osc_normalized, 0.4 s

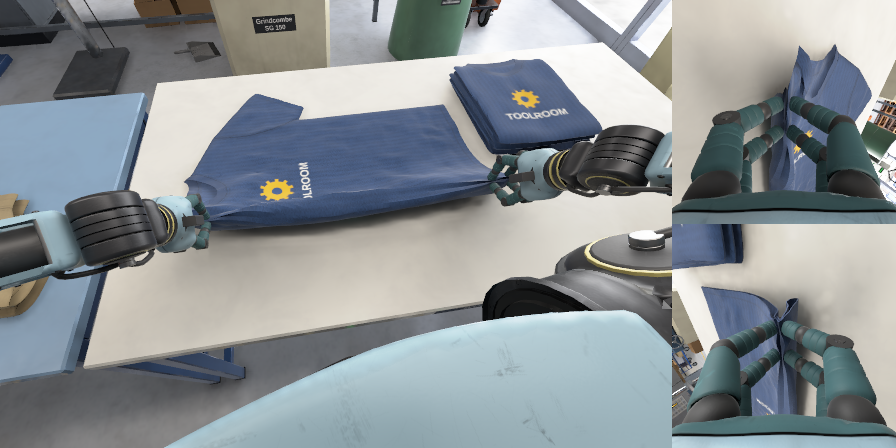R 322 -482 89, 53 -14 -84, -81 20 -55, 2, tips 18 -13 129, 19 5 127, -19 7 128, -19 -11 130. L 472 96 86, 53 -14 -84, 81 -21 55, 2, tips 19 11 129, 19 -7 128, -19 -7 129, -19 9 130. Base. Camera 114 -29 543, 47 -21 -86, -40 -92 0

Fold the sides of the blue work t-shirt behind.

[-0.148, 0.036, -0.102, -0.016, -0.042, 0.002, 1.00, 0.000, 0.000, 0.000, 0.000, 0.000, 0.000, 0.000, 0.000, 0.000, 0.000, 0.000, 0.000, -0.151, 0.043, -0.101, -0.001, -0.031, 0.001, 1.00, 0.000, 0.000, 0.000, 0.000, 0.000, 0.000, 0.000, 0.000, 0.000, 0.000, 0.000, 0.000, 0.000, 0.000, 0.000]
